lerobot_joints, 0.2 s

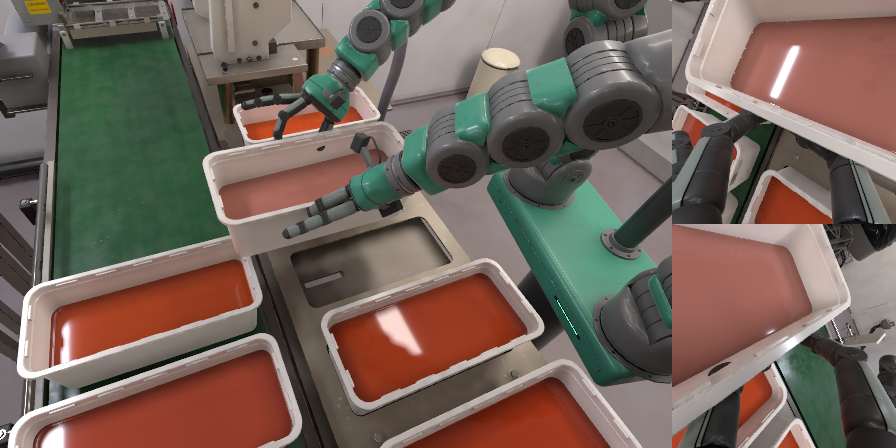R joints -1 5 11 26 32 8 -34, 716 -143 1085, 65 41 -64, 75 -21 63, 56, tips 0 -11 145, 12 19 147, -12 104 128. L joints -18 4 4 27 -8 8 48, 669 25 1078, 60 -24 -76, -74 -52 -42, 56, tips 0 11 144, 12 -19 147, -12 -103 128. Camera 752 430 1558, -15 -62 -77, -99 16 7
{"right_j1.pos": -1.1, "right_j2.pos": 4.8, "right_j3.pos": 10.5, "right_j4.pos": 26.4, "right_j5.pos": 31.8, "right_j6.pos": 7.6, "right_j7.pos": -34.5, "right_grip.pos": 44, "right_thumb_x.pos": 0.0, "right_thumb_y.pos": -11.2, "right_thumb_z.pos": 145.4, "right_index_x.pos": 11.5, "right_index_y.pos": 19.3, "right_index_z.pos": 147.4, "right_middle_x.pos": -11.5, "right_middle_y.pos": 103.6, "right_middle_z.pos": 127.7, "left_j1.pos": -18.3, "left_j2.pos": 3.7, "left_j3.pos": 4.2, "left_j4.pos": 26.5, "left_j5.pos": -8.2, "left_j6.pos": 7.6, "left_j7.pos": 47.8, "left_grip.pos": 44, "left_thumb_x.pos": 0.0, "left_thumb_y.pos": 11.4, "left_thumb_z.pos": 144.0, "left_index_x.pos": 11.5, "left_index_y.pos": -19.0, "left_index_z.pos": 147.3, "left_middle_x.pos": -11.5, "left_middle_y.pos": -103.5, "left_middle_z.pos": 128.4}

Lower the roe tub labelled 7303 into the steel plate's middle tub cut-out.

{"right_j1.pos": -1.3, "right_j2.pos": 2.8, "right_j3.pos": 9.2, "right_j4.pos": 28.5, "right_j5.pos": 32.6, "right_j6.pos": 6.6, "right_j7.pos": -32.0, "right_grip.pos": 45, "right_thumb_x.pos": 0.0, "right_thumb_y.pos": -11.6, "right_thumb_z.pos": 145.5, "right_index_x.pos": 11.5, "right_index_y.pos": 19.7, "right_index_z.pos": 147.5, "right_middle_x.pos": -11.5, "right_middle_y.pos": 103.8, "right_middle_z.pos": 127.6, "left_j1.pos": -18.0, "left_j2.pos": 1.7, "left_j3.pos": 3.4, "left_j4.pos": 28.2, "left_j5.pos": -7.4, "left_j6.pos": 7.7, "left_j7.pos": 48.3, "left_grip.pos": 44, "left_thumb_x.pos": 0.0, "left_thumb_y.pos": 11.9, "left_thumb_z.pos": 144.9, "left_index_x.pos": 11.5, "left_index_y.pos": -16.6, "left_index_z.pos": 146.9, "left_middle_x.pos": -11.5, "left_middle_y.pos": -103.8, "left_middle_z.pos": 128.4}
